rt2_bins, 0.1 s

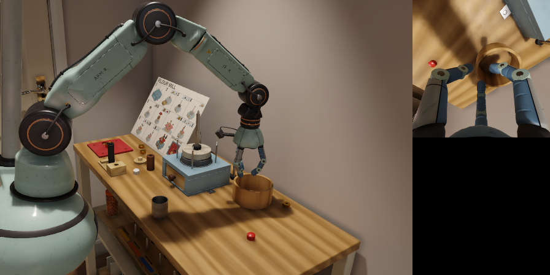R 519 -157 129, 0 0 -100, 96 29 0, 36, tips 0 -26 147, 22 13 146, -23 13 146. Base. Camera -203 -941 641, 54 76 -36, 82 -57 5

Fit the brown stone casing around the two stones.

0 128 128 122 128 128 126 191 128 128 128 128 128 128 128 128 128 128 128 128
